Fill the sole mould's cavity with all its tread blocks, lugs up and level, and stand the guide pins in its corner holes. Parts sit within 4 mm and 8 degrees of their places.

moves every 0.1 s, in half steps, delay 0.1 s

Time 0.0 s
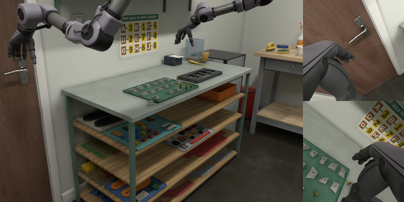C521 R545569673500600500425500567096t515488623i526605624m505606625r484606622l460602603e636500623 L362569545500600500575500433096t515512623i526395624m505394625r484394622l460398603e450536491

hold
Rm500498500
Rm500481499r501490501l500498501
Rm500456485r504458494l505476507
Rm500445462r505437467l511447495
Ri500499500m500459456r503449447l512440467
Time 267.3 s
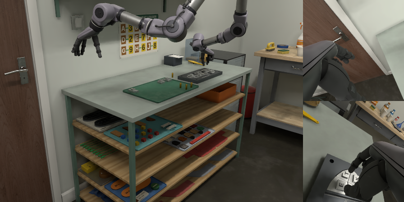C521 R598620760503600505582495557015t515526624i522567625m505544572r489540564l473538558e630547688 L422569579500600500589500455096t515512623i526395624m505394625r484394622l460398603e521536549

hold
R499500498
hold
hold
hold
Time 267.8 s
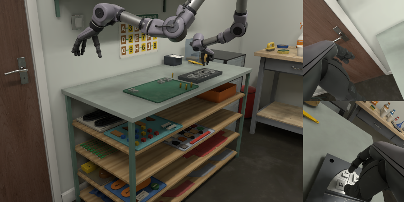C521 R598620760503600504582495557014t515526624i522567625m505544574r489540566l473538559e630547688 L422569579500600500589500455096t515512623i526395624m505394625r484394622l460398603e521536549

B500501501
B500506508
B499515520
B498526535
B498537549
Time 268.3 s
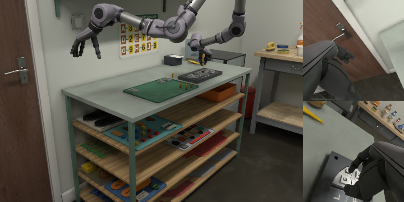C521 R591620757503600505580495560014t515526624i522567625m505544574r489540566l473538559e627547686 L422569570500600500591500458096t515512623i526395624m505394625r484394622l460398603e521536545

B497545561
R499500498 B496553571
B495557576
B495557576
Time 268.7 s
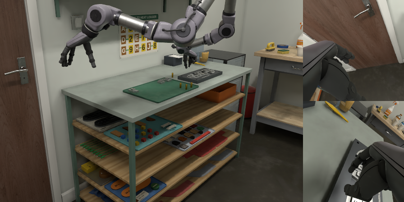C521 R557620734502600505568495573014t515526624i522567625m505544574r489540566l473538559e607547673 L425569519500600500597500475096t515512623i526395624m505394625r484394622l460398603e526536516

B495556576
B496554573
B496549566
B497542557
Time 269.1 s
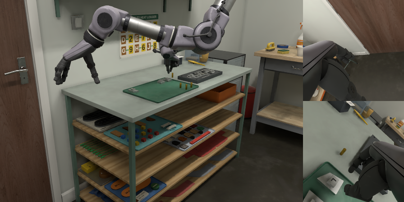C521 R524620700501600505551495586014t515526624i522567625m505544574r489540566l473538559e585547650 L440569462500600500600500497096t515512623i526395624m505394625r484394622l460398603e540536480

B498532543
B499521528
B500510514
hold
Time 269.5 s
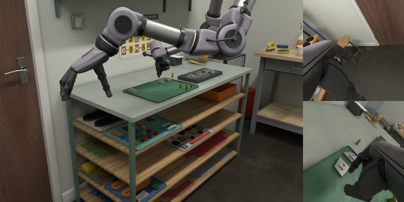C521 R509620679500600505541495591014t515526624i522567625m505544574r489540566l473538559e575547634 L453569433500600500600500508096t515512623i526395624m505394625r484394622l460398603e552536459

hold
hold
hold
hold
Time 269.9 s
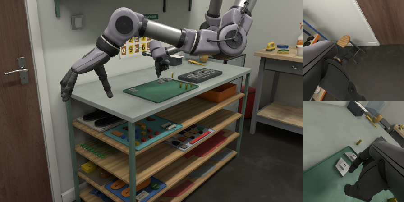C521 R509620679500600505541495591014t515526624i522567625m505544574r489540566l473538559e574547634 L453569433500600500600500508096t515512623i526395624m505394625r484394622l460398603e553536459

hold
R487500490500490500500
R473500478500480500500
R457500465497470500500
R447500456497460500500
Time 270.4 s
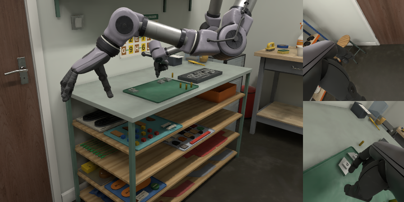C521 R507620677500600505535495594014t515526624i522567625m505544574r489540566l473538559e574548632 L453569433500600500600500508096t515512623i526395624m505394625r484394622l460398603e553536459

R435500448497452500500
R427500441497446500500
R421500438497442500500
R421500438497442500500
